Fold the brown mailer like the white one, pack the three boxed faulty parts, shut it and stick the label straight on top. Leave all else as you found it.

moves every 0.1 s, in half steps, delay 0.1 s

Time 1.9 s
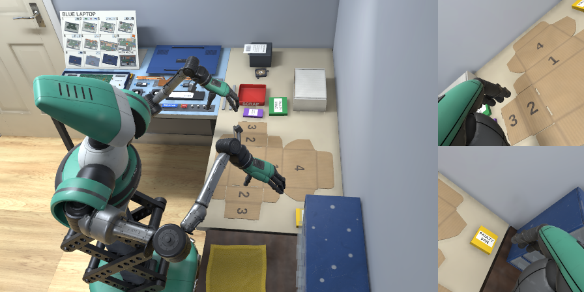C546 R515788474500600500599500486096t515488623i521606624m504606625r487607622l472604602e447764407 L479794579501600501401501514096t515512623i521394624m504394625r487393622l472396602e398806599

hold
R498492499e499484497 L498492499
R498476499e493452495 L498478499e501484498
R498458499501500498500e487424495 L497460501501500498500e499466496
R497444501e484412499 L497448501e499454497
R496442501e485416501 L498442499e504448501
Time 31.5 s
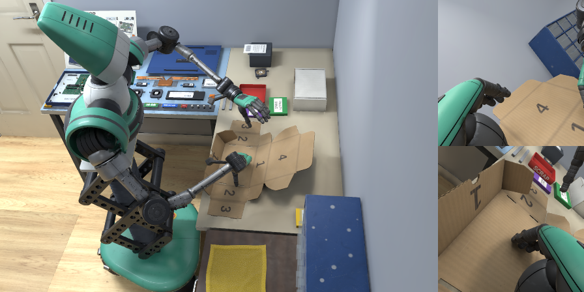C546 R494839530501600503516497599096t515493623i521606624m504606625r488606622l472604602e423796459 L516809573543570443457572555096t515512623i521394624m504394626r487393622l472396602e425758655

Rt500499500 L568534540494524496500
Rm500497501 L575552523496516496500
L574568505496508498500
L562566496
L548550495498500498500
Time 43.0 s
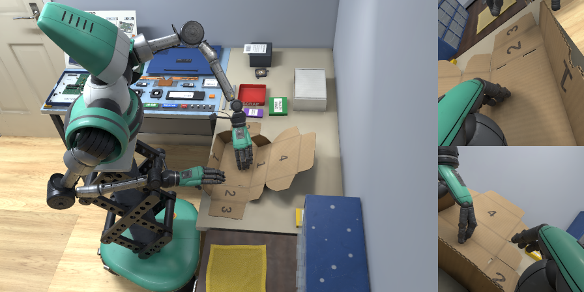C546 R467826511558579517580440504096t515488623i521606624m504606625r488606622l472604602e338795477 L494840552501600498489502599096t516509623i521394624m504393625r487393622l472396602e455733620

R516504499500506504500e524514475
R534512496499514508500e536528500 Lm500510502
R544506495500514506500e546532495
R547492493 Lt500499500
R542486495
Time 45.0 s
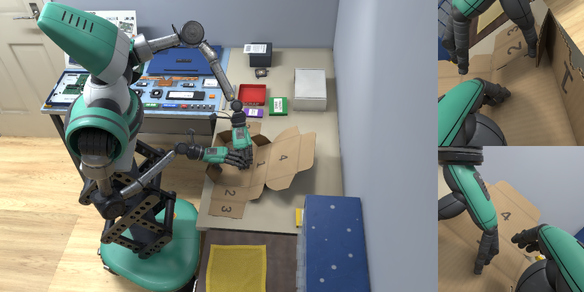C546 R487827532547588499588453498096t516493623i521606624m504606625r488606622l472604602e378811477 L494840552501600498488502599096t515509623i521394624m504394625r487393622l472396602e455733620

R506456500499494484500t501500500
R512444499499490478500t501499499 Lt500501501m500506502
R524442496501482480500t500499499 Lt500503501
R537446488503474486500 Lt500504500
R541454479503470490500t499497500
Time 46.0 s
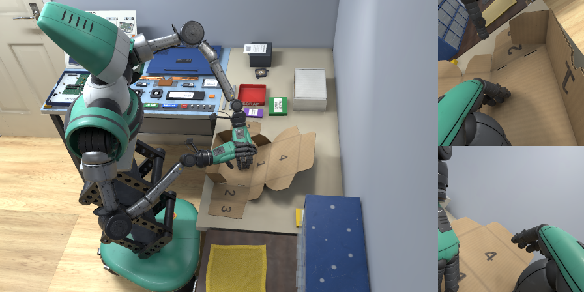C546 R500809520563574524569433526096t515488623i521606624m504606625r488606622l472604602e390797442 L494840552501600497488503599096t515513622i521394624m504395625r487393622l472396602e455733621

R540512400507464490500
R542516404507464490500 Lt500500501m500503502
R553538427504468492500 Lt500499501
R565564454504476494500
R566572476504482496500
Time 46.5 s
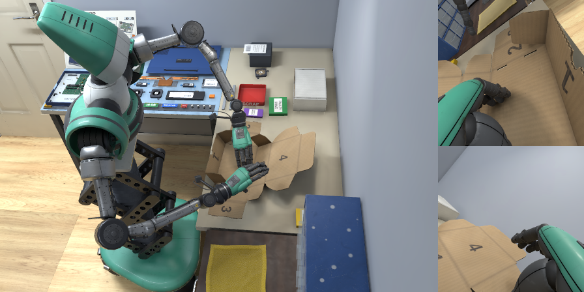C546 R513816498558566547551425542096t515488623i521606624m504606625r488606622l472604602e401781429 L494840552502600498488503599096t515513623i521394624m504394625r487393622l472396602e455733621

R555566485502486496500
R538548498500492498500 Lm500503501
R521532513500496500500
R506516528 Lm499503501
R498504538
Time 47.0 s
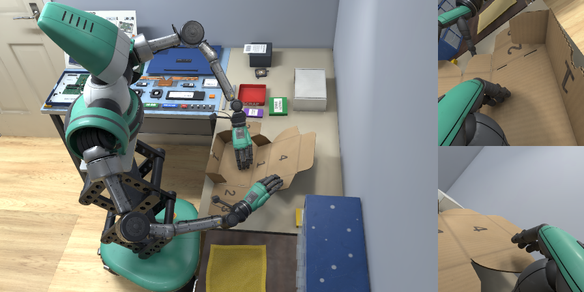C546 R521827499555565553547424545096t515488623i521606624m504606625r488606622l472604602e411786436 L494840552501600498488503599096t515513623i521394624m504394625r487393622l472396602e455733621

R486486539
R474470536498500502500 Lm500503502
R467462546493500510500 Lt501498501
R468464562487500517500t507501501 Lm500502502
R477478577483500523500t511502502
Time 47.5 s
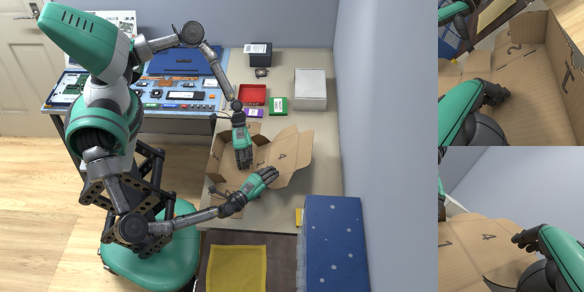C546 R515820509552571548551429549096t506486621i521606624m504606625r488606622l472604602e411780431 L494840552502600498489502599096t515512623i521394624m504395625r487393622l472396602e455733620

R485494583480502525500t513502502 Lm500501502
R499506580481502523500t510502501
R509516577481502523500
R522532570483500519500
R532546558485500515500t502501501 Lt500501500
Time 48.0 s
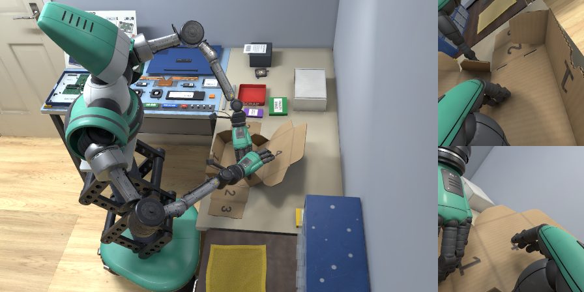C546 R514822528537586535562449559096t519488623i521606624m504606625r488606622l472604602e432765436 L494840552501600498488503599096t516511623i521394624m504394626r487393622l472396602e455733621

R528542538491500509500 Lm500502501
R517520517t499501500
Rt497501500 Lt499501500
hold
hold
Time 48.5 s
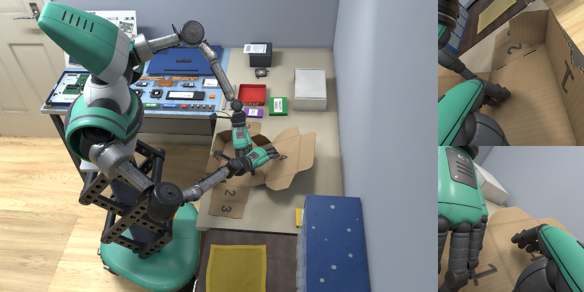C546 R518828534533589531565455561096t519488623i521606624m504606625r488606622l472604602e438765443 L494840552501600498488503599096t515512623i521394624m504394625r487393622l472396602e455733621

Rt497500500 Lt500501500
Rt497500500
R502504498t496501500
Rt497501500 Lm499501501
hold
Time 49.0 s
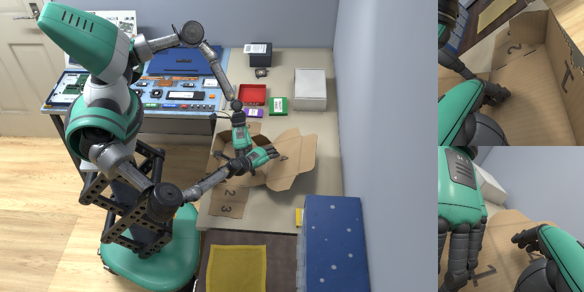C546 R518828534533589531565455561096t515489623i521606624m504606625r488606622l472604602e438765443 L494840552501600498488503599096t515512623i521394624m504394625r487393622l472396602e455733621

R502502500
hold
R500494502498500500500t499508502i500497501m500497500r500497500l500498501 Lm500501501
R491464511492496503500t500513502i500491501m500491500r500492500l500494503
R481434517486494505500t501516501i500489501m500488500r500489499l500492504
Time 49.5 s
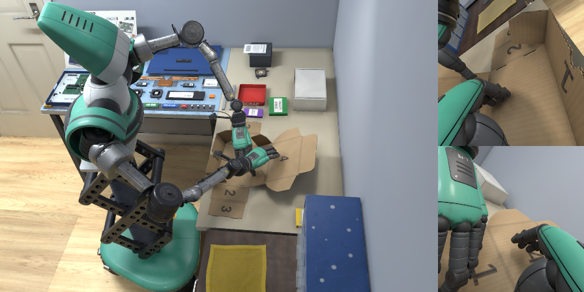C546 R518828534532590530565456562096t514492624i521604625m504605625r488604622l472603603e440761442 L494840552501600498489503599096t515512623i521394624m504394625r487393622l472396602e455733621

R466422506476492498500i500487500m500488500r500490499
R453434489469490490500t500509500i500489500m500488500r500489500l500496502
R456458473467486488500t500510500i500488500m500488500r500488500l501493503
R466480462469484488500t500514500i500488500m500488500r500488500l501488503
R477496456471480490500i500488500m500488500r500488500l501484502
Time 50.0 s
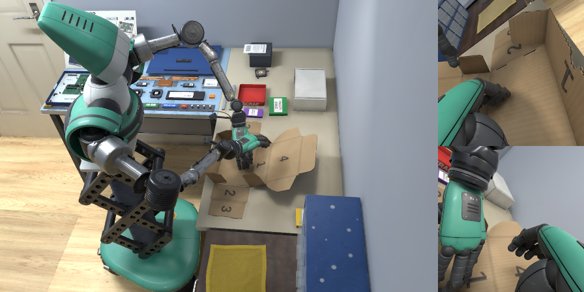C546 R508812532536593511557469576060t515511625i521585625m504585625r488586622l472593608e440741438 L494840552501600498488502599096t515512623i521394624m504393625r487393622l472396602e455733620

R479502455469480490500t500509500i500488500m500488500r500488500l500487501 Lt500499500
R479504455469480490500t500499500i500499500m500499500r500493500l500492500
R479508455471480488500t500504499i500497499m500499499r500493500l500493500
R480516461473478486500t500501500i500497500m500497500r500498500l500499500 Lt500499500
R484524469475476484500t500504500r500495500l500497500 Lt500498500m500502502
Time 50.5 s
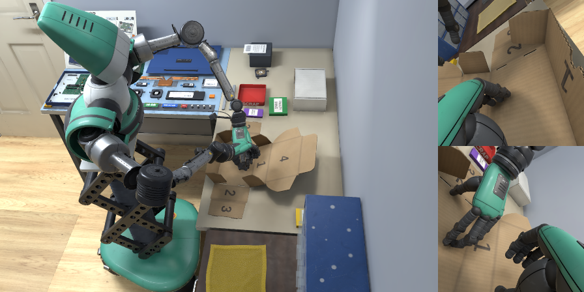C546 R502813519546589494539486591040t515520624i521574625m504576625r488572622l473575610e436733434 L494840552501600498488502599096t515512623i521394624m504393625r487393622l472396602e455733621

R487532477479476483500t500503500i500496500r500495500l500496500e493506492
R493540486483476481500t500505500i500495500m500495500l500496500e498520498 Lt501497501
R505546490487480485500t500505500i500495500m500495500r500495500l500496500e502530500
R517544491491488491500t500504500i500496500m500495500r500495500l500495500 Lt501497501
R520540493t500504500i500495500m500495500r500495500 Lt501497501
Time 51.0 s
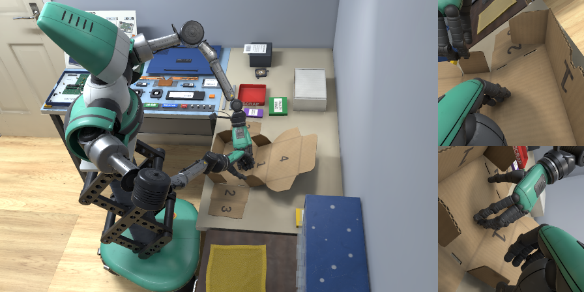C546 R502823514560579490519498598025t515527624i521566625m504567625r488565622l473570610e436738433 L494840552502600498488503599096t515510623i521394624m504393625r487393622l472396602e455733621

R520528497500498498500t500504500i500495500m500495500r500495500l500495500
R514516499t500505500i500495500m500495500r500495500l500495500 Lm499502502
Rt500504500i500495500m500495500r500495500l500494500
Rt500505500i500495500m500495500r500495500l500494500 Lt500498500
Rt500505500i500495500m500495500r500495500l500494500 Lm499502501
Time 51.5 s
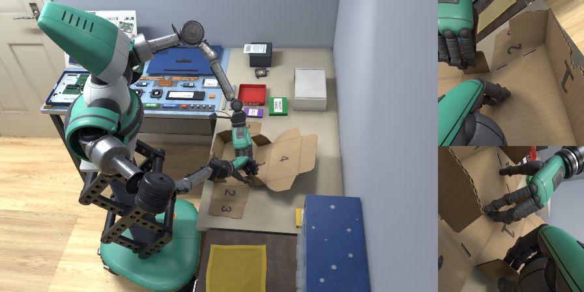C546 R504827514561579491518497598012t516532624i521559626m504560626r488557622l472561610e437741434 L494840552501600498489503599096t516509623i521394624m504394626r487393622l472396602e455733621

Rt499505500i500495500m500495500r500495500l500494500
Rt499505500i500494500m500495500r500495500l500494500
Rt500505500i500494500m500495500
Rm500495500
Rt501506498i500497498m500499499l500496500 Lm500502501
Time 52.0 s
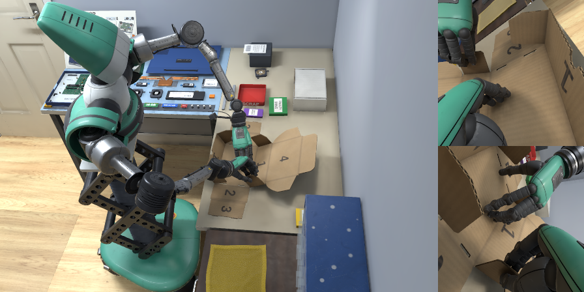C546 R504827514561579491518497598001t515537625i521553626m504553626r488552622l472554610e437741434 L494840552501600498489502599096t516509623i521394624m504393625r487393622l472396602e455733621

Rt501511495i499495497m500499498r500498499
Rt502516494i499494497m500498498r500497499
Rt501514494
Rt501514495i500492497l500499499
Rm500497498
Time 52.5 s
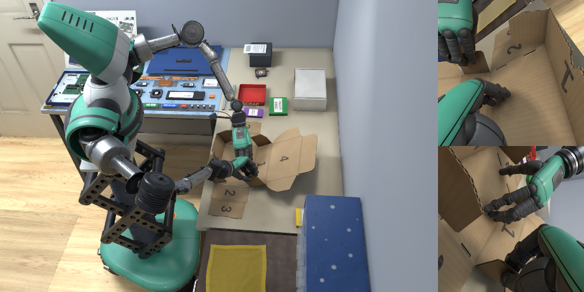C546 R505827514561579491518497598000t515539624i521552625m504553625r488551622l472549609e437741434 L494840552501600498488502599096t516509623i521394624m504393625r487393622l472396602e455733620

Rr501496498
Ri499493497
hold
hold
Lm500503502
R500498500
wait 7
Lm499503502
hold
hold
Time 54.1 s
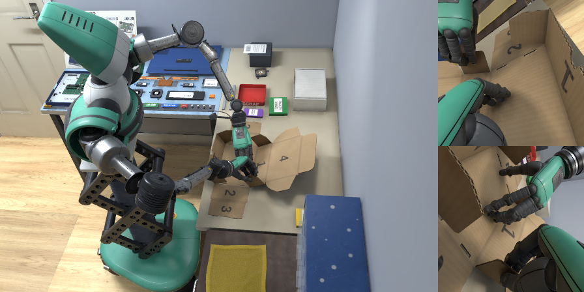C546 R504827514561579491518498598000t515539624i521552625m504553625r488551622l472549609e437741434 L494840552501600498489503599096t516508623i521394624m504393626r487393622l472396602e455733621

hold
hold
Rt500514495m500498499
hold
Lm500503501
hold
hold
Lt499499500
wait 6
Lt500499500
hold
hold
hold
Rm500499500
hold
hold
hold
hold
Lm499504502
hold
hold
hold
hold
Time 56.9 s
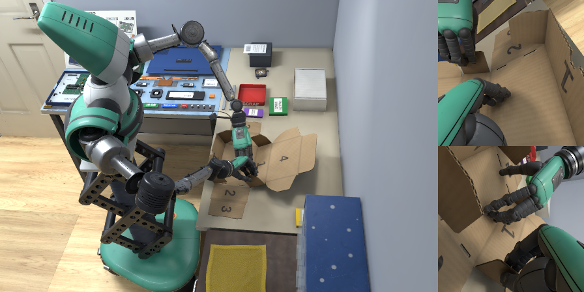C546 R504827514561579491518498598000t515539624i521552625m504553625r488551622l472549609e437741434 L494840552501600498489502599096t515509623i521394624m504394625r487393622l472396602e455733621

hold
hold
Rt499514495m500498499r501496498
Lm500504501
hold
hold
Lm500504502
hold
hold
hold
Lm500504502
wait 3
R492500501
R484500503t500520492i499490496m501497499r500495497
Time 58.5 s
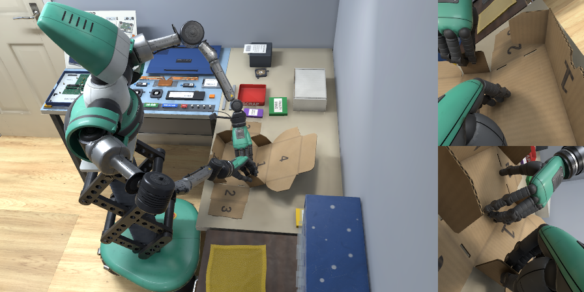C546 R504827514561578491518498598000t514538624i521552625m504553625r488551621l472549609e437741434 L494840552501600498488502599096t516509623i521394624m504394625r487393622l472396602e455733620

R478502505498498502500t501521491i499489495m501496498
R476504504t501522491 Lm500504502
R476506504m500497499r501497499
R476506504 L496510506504500502500t500490503i500503501m500505501r500503500l500502501
R482506503 L490482527500500496500t499488502i500508501m500509500r500508500l500506503
